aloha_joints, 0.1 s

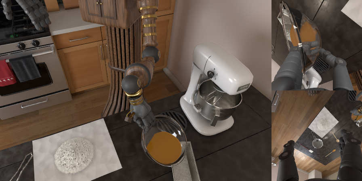R joints 111 -22 7 8 -116 -66, 668 23 672, 0 0 -100, 0 100 0, 126, tips 0 -75 145, 23 74 147, 0 74 147, -23 74 147. L joints 27 17 81 -5 -99 69, 616 452 207, 13 36 -92, -21 -90 -38, 1, tips 0 15 144, 23 -6 145, 0 -4 145, -23 -5 145. Torso joints 926. Camera 1125 613 961, -66 -27 -70, -38 93 0
[0.463, 0.300, 1.420, -0.083, -1.722, 1.197, 0.01, 0.000, 0.015, 0.144, 0.023, -0.006, 0.145, 0.000, -0.004, 0.145, -0.023, -0.005, 0.145, 1.934, -0.376, 0.114, 0.145, -2.021, -1.153, 1.00, 0.000, -0.075, 0.145, 0.023, 0.074, 0.147, 0.000, 0.074, 0.147, -0.023, 0.074, 0.147, 0.926]

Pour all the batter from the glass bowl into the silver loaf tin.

[0.453, 0.279, 1.447, -0.151, -1.722, 1.191, 0.00, 0.000, -0.017, 0.125, 0.023, 0.006, 0.140, 0.000, 0.002, 0.142, -0.023, 0.009, 0.137, 1.994, -0.374, 0.003, 0.164, -1.965, -1.163, 1.00, 0.000, -0.075, 0.145, 0.023, 0.074, 0.147, 0.000, 0.074, 0.147, -0.023, 0.074, 0.147, 0.926]
